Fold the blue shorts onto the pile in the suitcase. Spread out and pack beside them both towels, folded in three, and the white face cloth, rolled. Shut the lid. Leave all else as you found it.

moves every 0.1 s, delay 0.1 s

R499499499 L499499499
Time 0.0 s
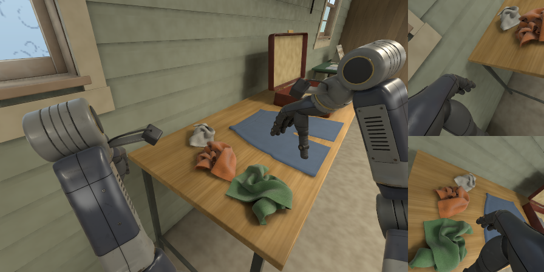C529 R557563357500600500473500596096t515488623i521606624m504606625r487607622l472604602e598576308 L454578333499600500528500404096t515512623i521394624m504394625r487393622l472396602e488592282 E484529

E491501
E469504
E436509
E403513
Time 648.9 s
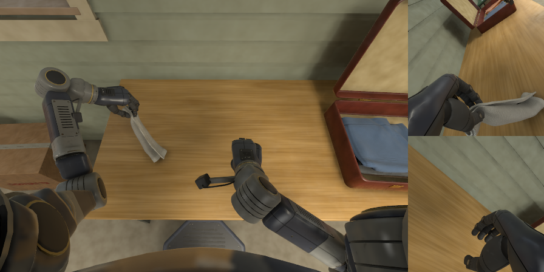C560 R527634307507598520506480598039t515520625i521574626m504574626r487575621l472576609e585624240 L436639354512599508407514466005t515463624i521442625m503443625r487448622l473447610e426620278 E501560

hold
hold
hold
hold
R501499498
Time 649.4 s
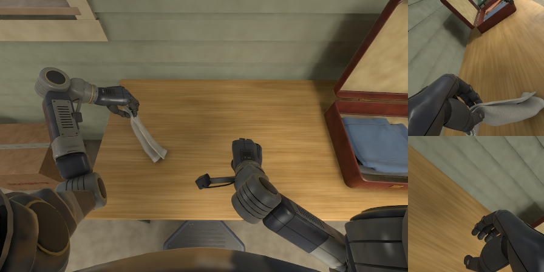C560 R527634307507598519507480598039t515520625i521574626m504574626r487575621l472577609e585624240 L436639354512599508407514466005t515463624i521442625m503443625r487448622l473447610e426620278 E501560

hold
hold
hold
R504499500502500500500 L502496498500499501500
R508498501505500500500 L503494498501498502500
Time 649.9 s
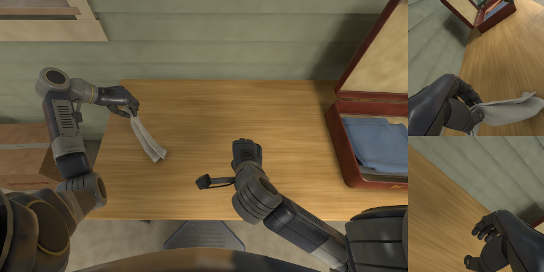C560 R527634307507598519507480598039t515520625i521574626m504574626r487575621l472577609e585624240 L436639354512599508407514466005t515463624i521442625m503443625r487448622l473447610e426620278 E501560

R510496502506501499500 L504493498501497503500
R511496503507501499500 L505492498500497503500
R512496504508501499500 L505492498500497504500i500508497
R514496504508501499500 L504492498501497504500
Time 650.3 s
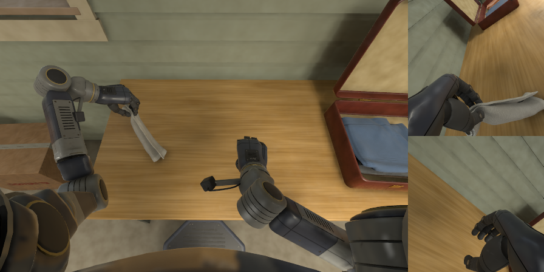C560 R531632309508596528507472596039t515520625i521574626m504574626r487575621l472577609e592620239 L437637353508599509408510463005t515463624i521442625m503443625r487448622l473447610e427621277 E501560

R514495504509501499500 L504491498501496503500
R515494504510501499500 L505491498501496503500
R516494504510501499500 L506491498501496504500
R517495505510501499500e522481499 L506491498500496504500
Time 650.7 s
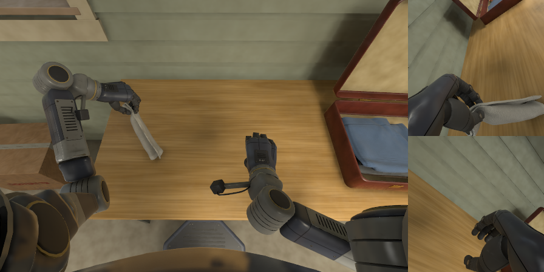C560 R537630311511591540508459591039t515520625i521574626m504574626r487575621l472577609e601614238 L439633353502599511410506458005t515463624i521443625m503444625r487448622l473447610e428621277 E501560

R518495506511501498500 L506491498500496505500
R519494506512502498500 L507491499501496505500
R520494506512502499500 L507491499501496505500
R519494506513501499500 L507491498501495505500
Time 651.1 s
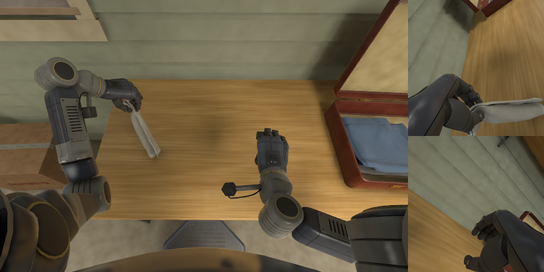C560 R545627315514583554509444583039t515520625i521574626m504574626r487575621l472577609e609606237 L441629353494599511412500452005t515463624i521443625m504444625r487448622l473447610e429622277 E501560

R519494506513501498500e513482497 L507491498500494505500
R520493507513502498500e511484498 L508492499499493505500
R520493507513501498500e509485497 L509491500499491505500
R520494507512501498500e508487496 L509492500499489505500
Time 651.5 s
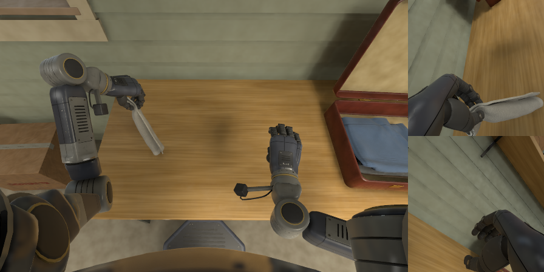C560 R554624319517571569509429570039t515520625i521574626m504574626r487575621l472577609e615598235 L444626353485598510417493445005t515463624i521443625m504444625r487448622l473447610e430622278 E501560

R520494507512502498500e506491496 L509492500498488505500
R519494507513502499500e504493497 L510492499498488505500
R519494507513501499500e503494498 L510492499498488505500
R519494507512501498500e502496499 L510492500498487505500
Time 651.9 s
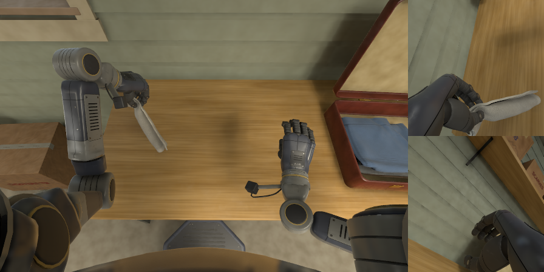C560 R563621323520554582508416553039t515520625i521574626m504574626r487575621l472577609e618592233 L448622352475597504431485430005t514463624i521443625m504444625r487448622l473447610e432620282 E501560

R518494506511502498500e501498500 L511492500497487505500
R517495506511502499500 L512492500497487506500
R516495506511501499500e497504494 L512493500498487506500
R515495505510501499500e494507488 L512493500498486506500
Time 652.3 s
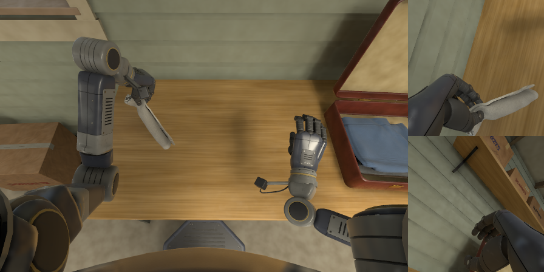C560 R571618326522541589507409540039t515520625i521574626m504574626r487575621l472577609e619591232 L452619353468595495445478419005t514463624i521443625m504444625r487448622l473447610e434618286 E501560

R514495504509501499500 L512493500498486506500
R512496504508501499500 L512493500498487505500
R509497504506501499500 L510495500497489504500e502489515
R506498503505501499500 L510494501498492503500e489483517
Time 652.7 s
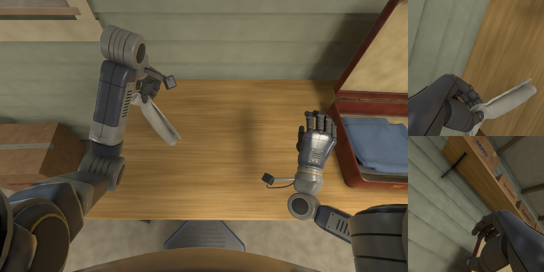C560 R577616329524527593506404527039t515520625i521574626m504574626r487575621l472577609e617593229 L458616353462591485465471411005t513464624i521444625m504444625r487448622l473447610e438615293 E501560

R505498502504501499500 L510493502500493503500e467470521
R505497501504501499500 L507496499498491504500e457459524
R506497501505500499500 L506498498495487504500e467454526
R506498501504500500500 L509496499494485502500e482452527
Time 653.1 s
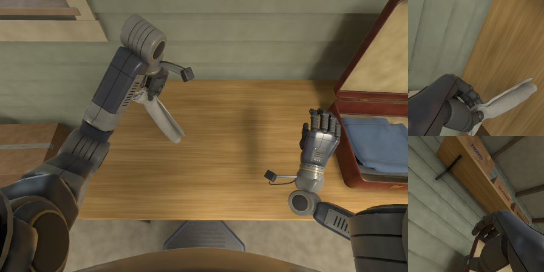C560 R580615330526521594505402520039t515520625i521574626m504574626r487575621l472577609e616594230 L462614353459589478479467408005t513464624i521444625m504444624r487448622l473447610e426603301 E501560

L512494501494484501500e492454524
L513494501494484500500e501459521
R499499499 L513494501493484500500e507464518
L513494501493485500500e510468515
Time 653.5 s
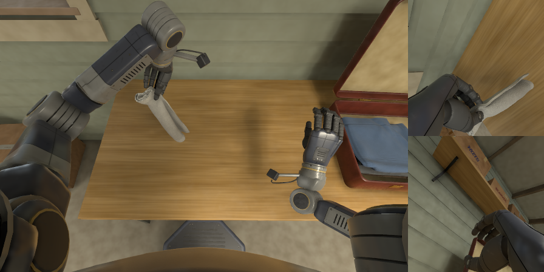C560 R582615331526518595505402517039t515520625i521574626m504574626r487575621l472577609e616594230 L467612353463584461502458409005t513464624i521444625m504444624r487448622l473447610e422583312 E501560

L513494501493485500500e513471513
L513495501493484500500e515474511
L514495501494484500500e517476510
L514496500494485500500e516477508
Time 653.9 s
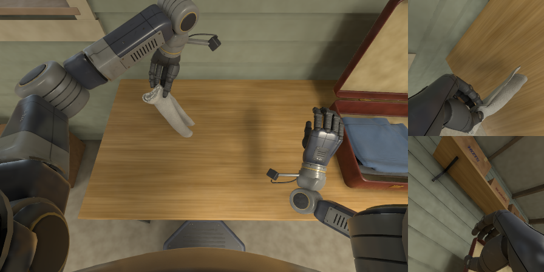C560 R582615331526518595505402517039t515520625i521574626m504574626r487575621l472577609e617594230 L474610353476578442526448419005t513464624i521444625m504444624r487448622l473447610e429567319 E501560

L513496500493485500500e518479507
L512495501493485500500e521481507
L513496501494485500500t504485495e520483505
Re500501502 L513497500494485500500e521484504
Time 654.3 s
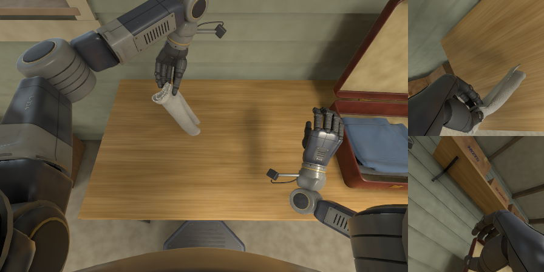C560 R582615331526518595505402517039t515520625i521574626m504574626r487575621l472577609e616594230 L480608353488572432541441430005t513464624i521444625m504444624r487448622l473447610e435560321 E501560

Re500500501 L512496500493486500500e522484503
L512496500493486500500e523485502
L512497500494485501500e525485502
L512497500494485501500e524486499
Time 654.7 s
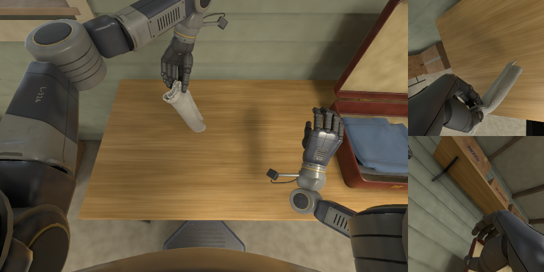C560 R582615331526518595505402517039t515520625i521574626m504574626r487575621l472577609e616594230 L486607353504565424556435448005t513464624i521444625m504444624r487448622l473447610e444554322 E501560

L511497500494486500500e524487498
L511497500495486498500e521487498
L510497500496485497500e514492498
L510497500497485496500e508497499
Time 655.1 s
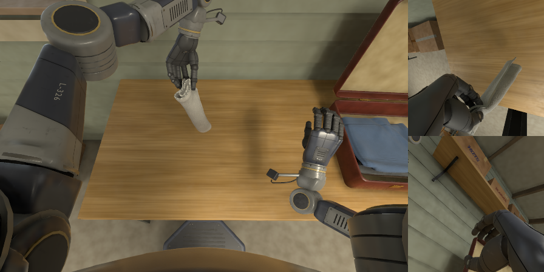C560 R582615331526518595505402517039t515520625i521574626m504574626r487575621l472577609e616594230 L493606354521558421565432467005t512464624i521444625m504444624r487448622l473447610e454547322 E501560

L510497499496485496500e506501499
L509497499496485496500e503504501
L509498499496486496500e499506500
L509499499497486496500e497504502
